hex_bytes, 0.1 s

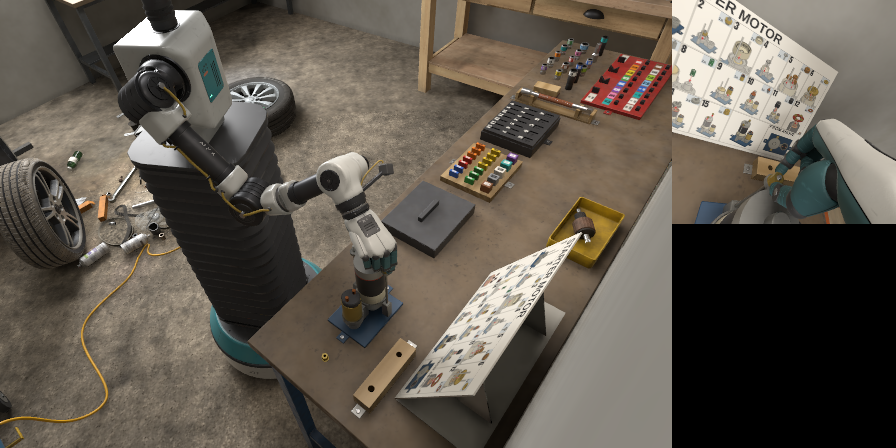R 32 769 578, 10 99 -8, 49 -12 -86, 1, tips 14 34 124, 16 57 125, 7 44 64, -10 41 57, -22 41 52. Base. Camera 970, -7 73 68, 100 10 0

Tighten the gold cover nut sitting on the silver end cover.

8008008007B3837AA2FFF800800800800800800800800800800800800800800800800800800
